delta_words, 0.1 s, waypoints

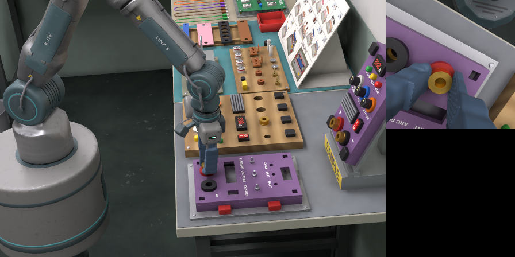R -34 970 1341, -6 100 7, -22 -8 97, 25. Base. Camera 1827, -4 54 84, 100 7 0

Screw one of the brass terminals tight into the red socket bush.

R right 7 up 1 near 2 cw 41 tipright 1 close 11 B501501500
